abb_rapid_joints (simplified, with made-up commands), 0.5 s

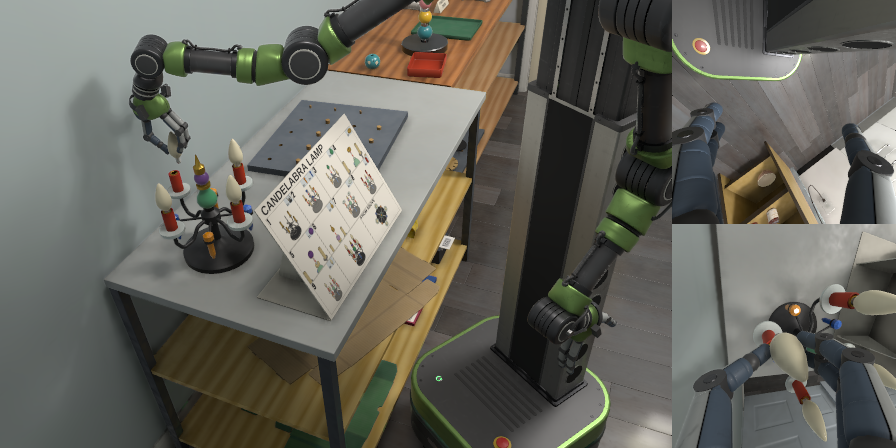R joints 34 51 49 -5 -76 -168, 633 -595 1040, -19 19 -96, -67 69 27, 26, tips 0 -21 145, 12 22 146, -12 22 147. L joints 1 -25 71 -1 -109 -1, 20 222 665, -39 0 -92, -92 0 39, 126, tips 0 75 145, 12 -74 147, -12 -74 147. Torso joints 721. Base. Camera 943 753 1810, -38 -69 -62, -84 53 -7
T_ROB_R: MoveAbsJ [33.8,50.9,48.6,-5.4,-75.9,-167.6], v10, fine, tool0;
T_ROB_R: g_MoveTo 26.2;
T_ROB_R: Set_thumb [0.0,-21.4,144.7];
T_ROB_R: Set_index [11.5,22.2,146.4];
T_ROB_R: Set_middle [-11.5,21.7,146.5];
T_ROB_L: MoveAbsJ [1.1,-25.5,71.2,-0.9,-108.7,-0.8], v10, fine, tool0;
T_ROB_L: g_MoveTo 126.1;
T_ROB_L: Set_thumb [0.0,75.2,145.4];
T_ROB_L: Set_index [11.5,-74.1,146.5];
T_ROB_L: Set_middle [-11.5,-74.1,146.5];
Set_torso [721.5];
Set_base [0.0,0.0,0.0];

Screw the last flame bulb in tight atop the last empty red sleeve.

T_ROB_R: MoveAbsJ [31.9,54.0,42.9,-5.3,-73.3,-167.7], v60, fine, tool0;
T_ROB_R: g_MoveTo 11.6;
T_ROB_R: Set_thumb [0.0,-8.0,140.1];
T_ROB_R: Set_index [11.5,10.6,142.8];
T_ROB_R: Set_middle [-11.5,10.9,143.2];
Set_base [0.2,0.1,0.0];
